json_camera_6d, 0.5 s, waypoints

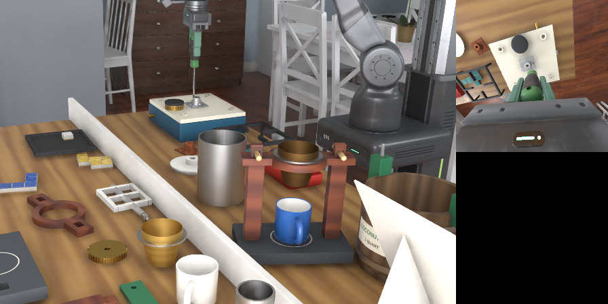R -100 -305 1938, -4 94 35, -32 -34 88, 33. Base. Camera 1403, 4 -94 -34
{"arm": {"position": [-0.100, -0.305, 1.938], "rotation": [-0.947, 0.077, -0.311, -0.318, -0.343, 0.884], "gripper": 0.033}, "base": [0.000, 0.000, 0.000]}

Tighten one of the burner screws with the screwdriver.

{"arm": {"position": [-0.098, -0.305, 1.941], "rotation": [-0.098, 0.342, -0.935, -0.995, -0.068, 0.079], "gripper": 0.000}, "base": [0.000, 0.000, 0.000]}
